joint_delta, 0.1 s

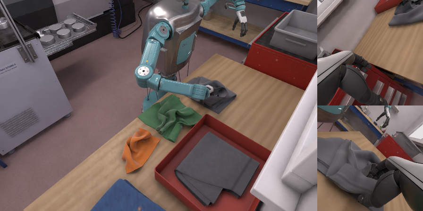R joints 62 67 -54 94 122 -70 -73, 474 -283 49, 1 21 -98, 6 98 21, 44, tips 15 18 124, 21 76 125, 4 76 125. L joints 108 102 -78 138 99 -66 7, 372 332 183, 0 0 -100, -86 52 0, 83, tips 15 3 125, 21 -96 126, 4 -96 125. Torso joints 211. Base. Camera 748 -1087 867, -41 54 -74, 79 61 0

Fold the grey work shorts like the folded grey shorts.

R521496489516456491541506t500496500i500504500m500504500 L500500500500500500500499t500500500m500500500 B500500500
